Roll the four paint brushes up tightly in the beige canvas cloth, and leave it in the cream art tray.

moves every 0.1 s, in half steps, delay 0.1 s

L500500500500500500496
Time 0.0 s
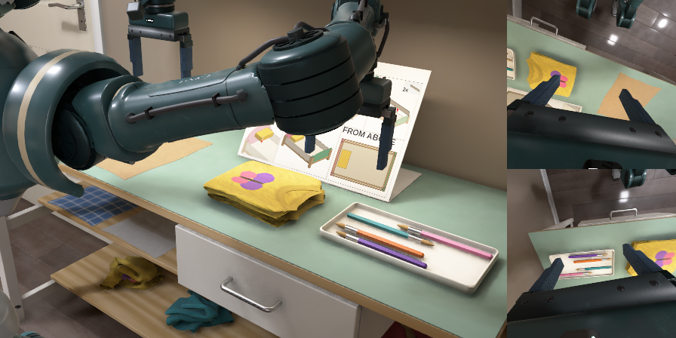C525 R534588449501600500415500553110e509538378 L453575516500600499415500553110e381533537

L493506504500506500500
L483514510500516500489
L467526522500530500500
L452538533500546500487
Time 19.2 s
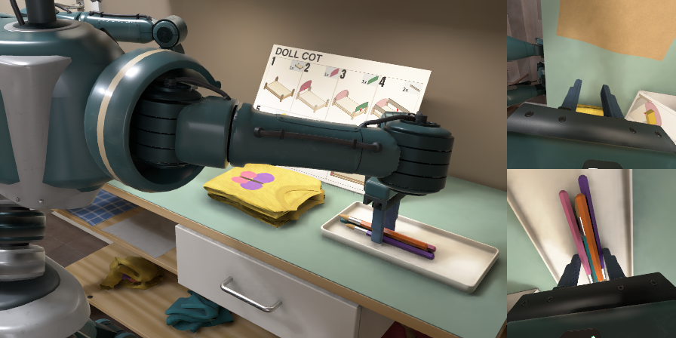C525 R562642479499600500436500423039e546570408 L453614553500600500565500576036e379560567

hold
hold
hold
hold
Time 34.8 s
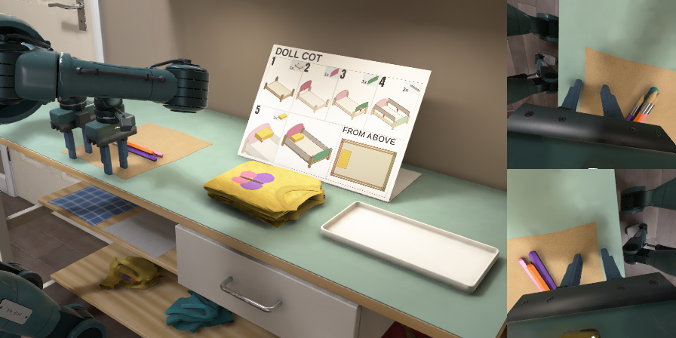C525 R417643556502600502435503424035e466575501 L389643579502600502565497576036e327575622

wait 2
R503504501500500500496 L503504501500500500495
R504502502 L504500502
R505502504498500501493 L507500503500498500490
R505502504 L505500504
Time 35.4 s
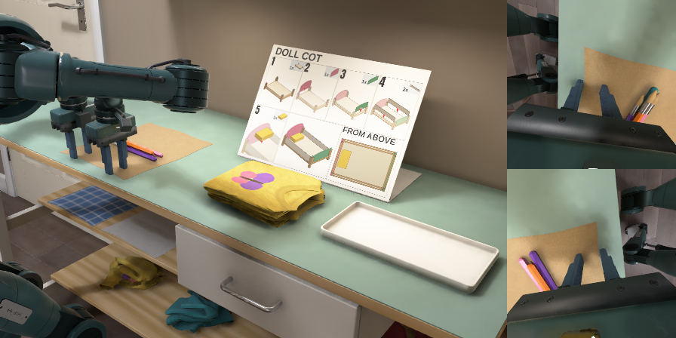C525 R417643557502600502435503424027e466575501 L389643580501600502565498576027e328575622

R505504504498500501494 L505502504498500501494
R506504506499502503500 L503504505
R504504502497500502494 L503504505499500503494
R506504506498500501500 L504506507
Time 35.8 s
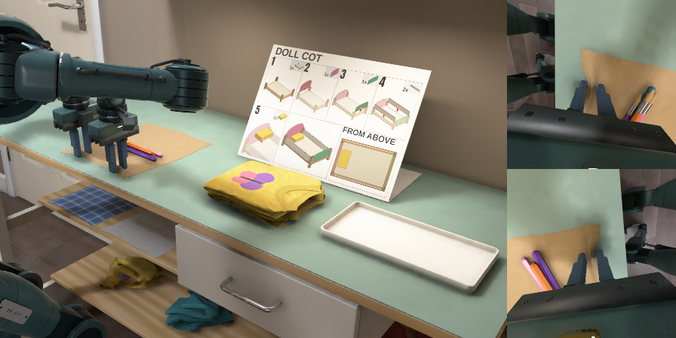C525 R418643558501600501435502424020e466575501 L390643580501600501565499576020e328575621

R506504506498500501493 L504506507498500501493
R509506511498500501493 L509506511498500501493
R507506508498500501500 L508506509
R506504506500500500495 L504506507500500500495
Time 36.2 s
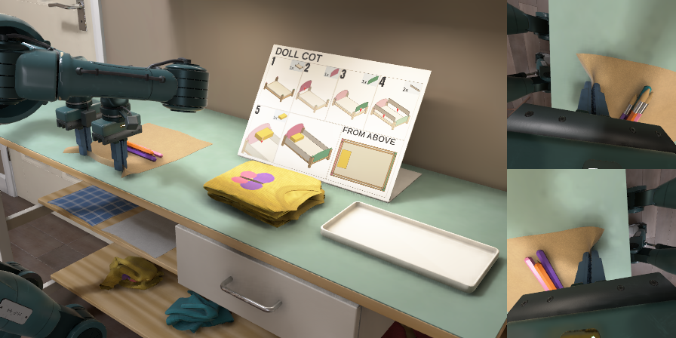C525 R419643559500600500435500424003e465575501 L391643582500600500565500576003e329575621

R505504504
hold
hold
hold
R497502495 L496502498
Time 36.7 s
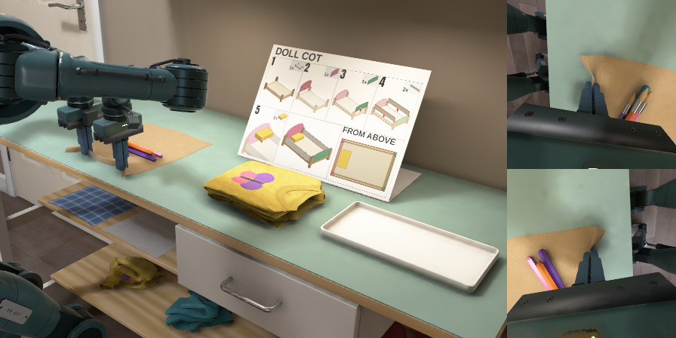C525 R420643560500600500435500424002e465575502 L392643582500600500565500576002e329575621

R493498488 L490500492
R487492482498500501500 L485492486
R488482484 L486484488
R501472502 L502472503
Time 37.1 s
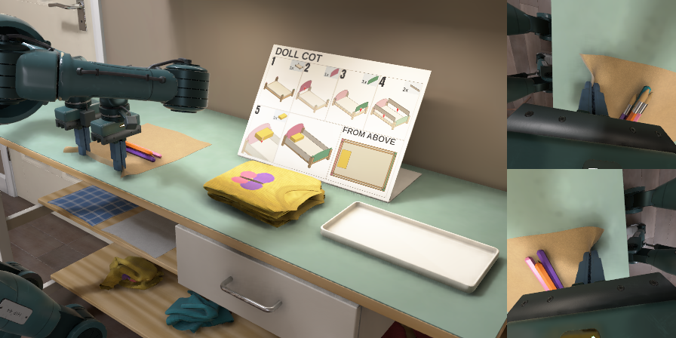C525 R418643558500600500435500424002e466575501 L390643581500600500565500576002e328575622

R517464520 L517464520
R530462534 L529458536
R536462544 L537460546501500502500
R541470548 L542468550
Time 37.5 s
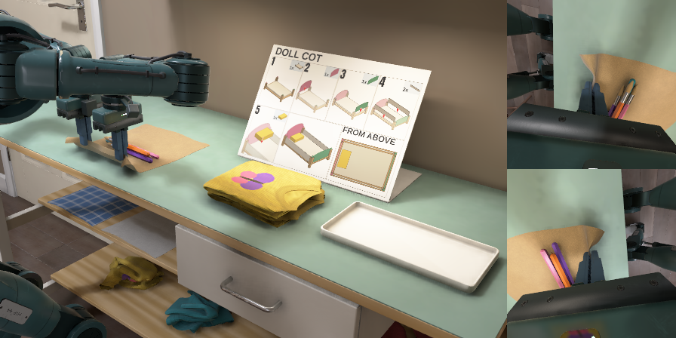C525 R422635562500600500435500424002e466571502 L394634585500600500565500576002e329570622

R542478550 L543478551
R541494548 L543494551
R541506548 L541508552
R536518544 L537518546
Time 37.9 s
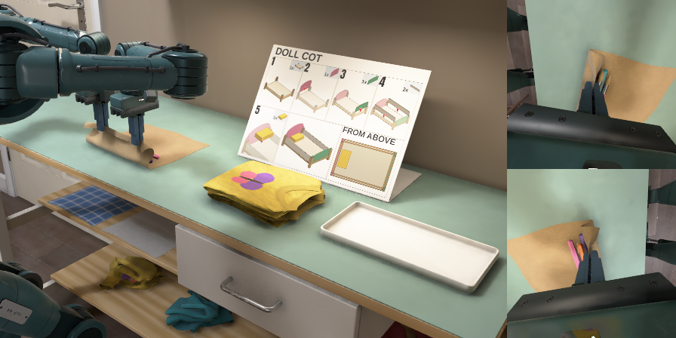C525 R429631571500600499435499424002e465570505 L402631594499600500565500576002e332569621

R531522535e489504521 L530524538
R524526528 L525528529
R521526523502500499512 L519528524500500500512
R516522518 L515522521
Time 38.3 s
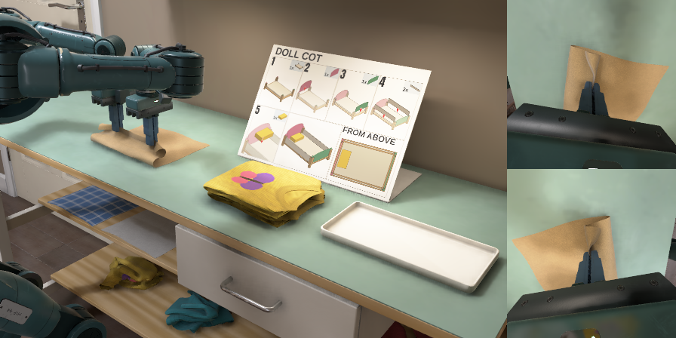C525 R436635578500600499435499424002e463571509 L409635602500600500565500576002e336571619

R513514518502500499510 L515514517502500499511
R513506518 L514506515
R516502518500502500504 L516502518500500500503e516492495
R526500531 L526500531
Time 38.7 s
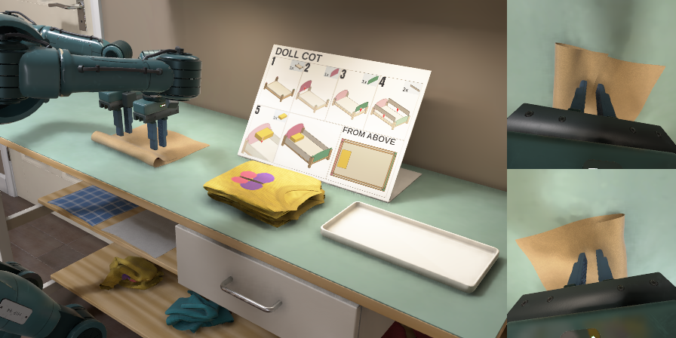C525 R439638582500600500435500424018e461572511 L412638606500600500565500576018e338573618

R537500546498500501509 L537500546500500500510
R551502561 L549502562498500501500
R558504573498500501505 L557504568498500504506
R556510569498500501500 L555508565
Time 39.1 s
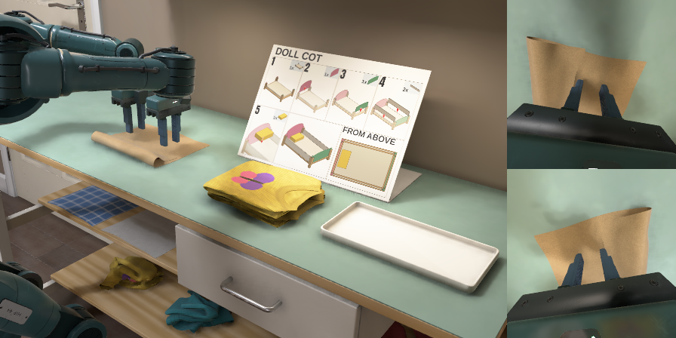C525 R447638591499600499435499424031e457573518 L419639615499600499565501576031e345572615

R547514558498500501500 L547514555498500501500
R536514544 L535516542
R525512529 L524514528
R514510515 L512508516
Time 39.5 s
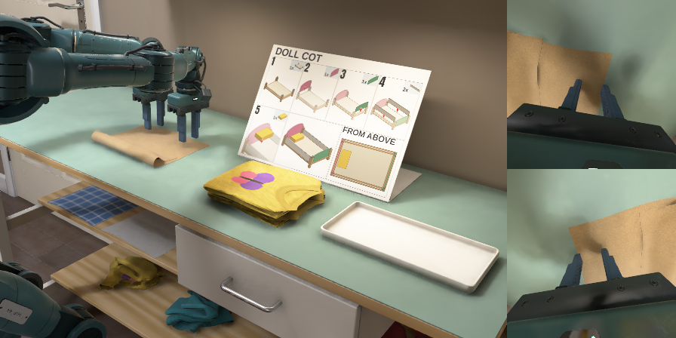C525 R457641603497600497435496425036e444575531 L429641627497600497565504576036e361574603

hold
R501500502
hold
hold
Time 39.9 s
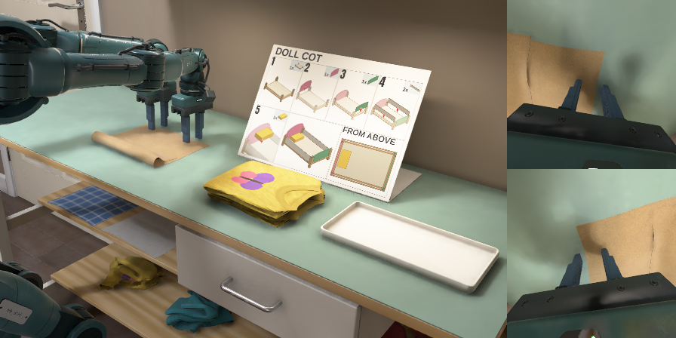C525 R459642604498600497435497424036e441575534 L431642628498600497565503576036e365575599

hold
R500502500 L501502497
R497504499 L500504496
R495506499500498500500 L499506494
R497506499 L498506497
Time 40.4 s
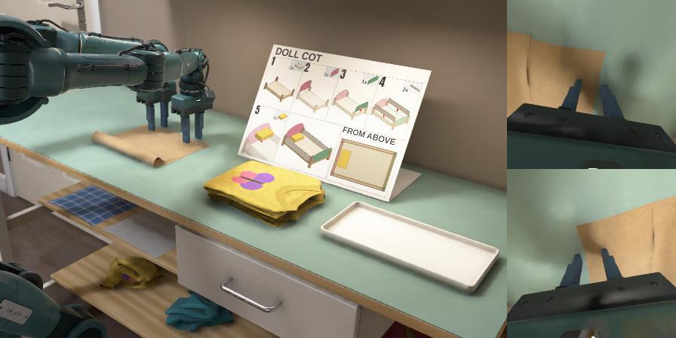C525 R458643604498600497435497424036e441575534 L431643628498600498565503576036e364575599

R499506498 L499506498
R500506500 L500506500
R500506500 L500508500
hold
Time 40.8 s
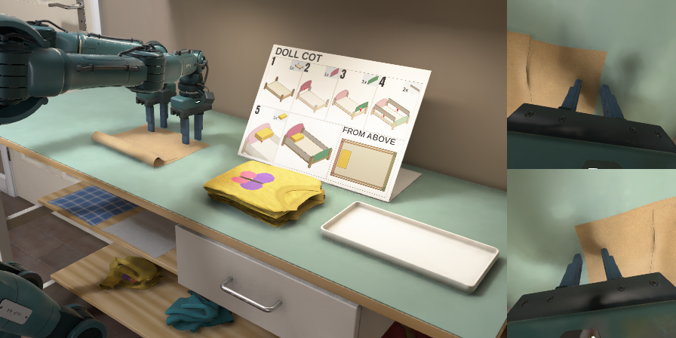C525 R458643604498600498435497424036e441576534 L431643628498600498565503576036e364575599

hold
R499506498501500502495 L500508500501500502495
R496504498 L499504498
R495504496500502500494 L498504497502500499493
R495504496 L497504495
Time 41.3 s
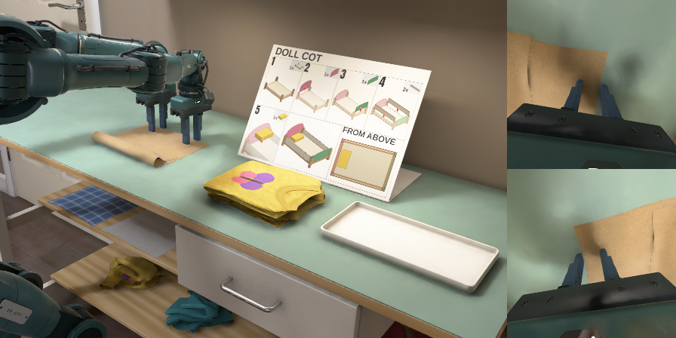C525 R458643604498600499435497424031e442576533 L431643627498600498565503576031e364575599

R497504495502500499495 L495506496502500499494
R497506495 L495506496502500499500
R497506495502500499494 L495506496502500499494
R494506494 L494506494
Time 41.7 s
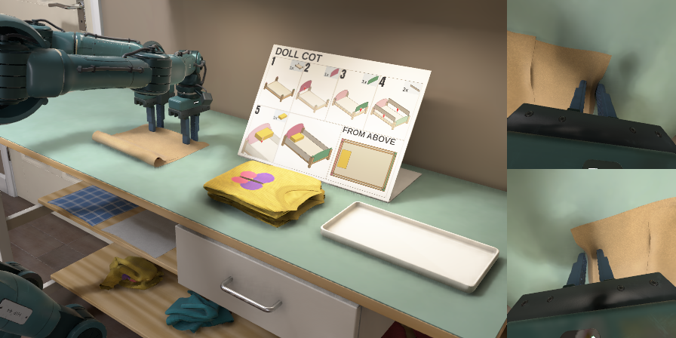C525 R457643603499600499435499424020e444576531 L430643627499600500565501576020e360576603

R494506494502500499493 L494508494502500499493
R491506489500500500493 L491508489500500500493
R492508491 L492508491
R495506491500500500495 L494508494500500500495
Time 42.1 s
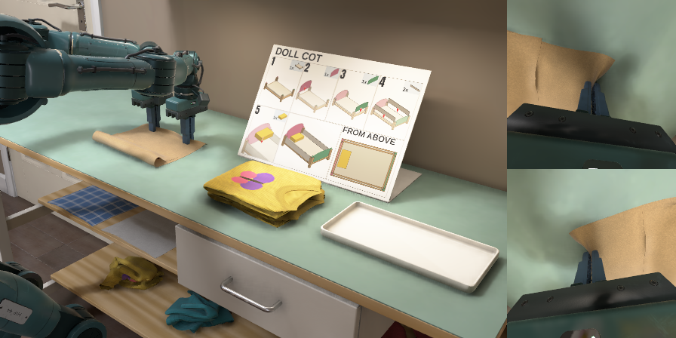C525 R456643602500600500435500424004e447576528 L429643625500600500565500576004e357576606

hold
R499506498
hold
hold
R497496495 L494496494
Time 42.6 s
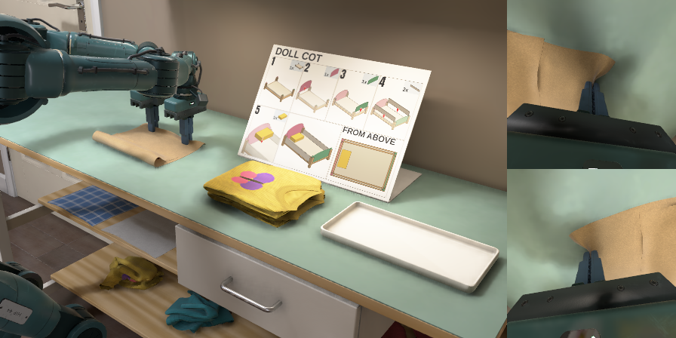C525 R455643601500600500435500424002e448576527 L428643625500600501565499576002e356576607

R494482490 L489482490
R485456479498500501500 L481456481497500502500
R473438467496500505500 L471438468495500503500
R460436449492500507500 L458436450492500507500
